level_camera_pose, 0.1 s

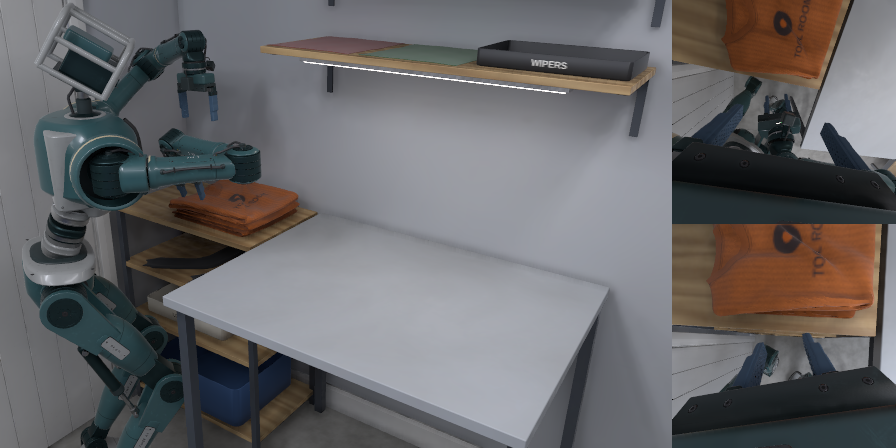R -419 662 1819, 11 89 45, 95 3 -30, 51. L -393 431 1860, 5 100 -4, 82 -7 -56, 109. Base. Camera 1601, 1 38 92, 100 -2 0
R395666705511589545595503470051 L402608715505600496582493444109 B500500500

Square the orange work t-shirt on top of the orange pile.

R391668713513589544596501471040
